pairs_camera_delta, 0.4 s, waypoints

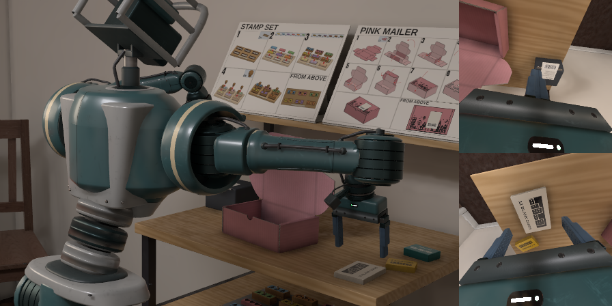R 293 207 1656, 8 95 30, -77 -13 62, 102. L -50 -10 2045, 22 90 37, -64 -15 75, 0. Base. Camera 567, 2 -98 -18

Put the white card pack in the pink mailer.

R: position x=+0 y=+33 z=+4 | L: position x=+0 y=+0 z=+0 rotation rx=+0.3 ry=+0.0 rz=-0.5 grip=+1 | base forward=-1 left=+0 turn_left=+0.0
